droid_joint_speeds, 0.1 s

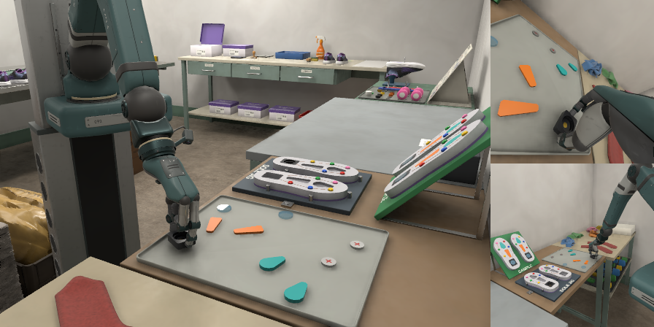R joints 6 37 116 -10 -5, 601 -48 28, 0 -5 -100, 100 -4 0, 24, tips 15 20 124, 16 74 125, 6 44 67. Torso joints 624. Camera 1171 -352 388, -74 58 -34, 62 79 0

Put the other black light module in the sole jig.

[-0.21, -0.34, 0.15, 0.22, 0.07, 0.90, 0.000, 0.000, 0.000, 0.000, 0.000, 0.000, 0.000, 0.000, 0.000, 0.000]
